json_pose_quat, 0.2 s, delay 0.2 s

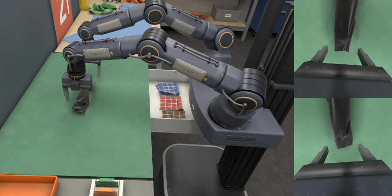R 675 -166 807, 4 0 -100, 100 0 4, 88. L 673 41 806, 4 0 -100, -100 0 -4, 88. Base. Camera 414 822 1443, -3 -79 -61, -100 -2 7
{"right": {"position": [0.675, -0.166, 0.807], "rotation": [0.016, 0.705, 0.708, 0.015], "gripper": 0.088}, "left": {"position": [0.673, 0.041, 0.806], "rotation": [0.013, -0.707, 0.706, -0.016], "gripper": 0.088}, "base": [0.000, 0.000, 0.000]}

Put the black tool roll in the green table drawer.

{"right": {"position": [0.679, -0.163, 0.770], "rotation": [0.012, 0.705, 0.709, 0.012]}, "left": {"position": [0.676, 0.044, 0.770], "rotation": [0.010, -0.707, 0.707, -0.013]}}
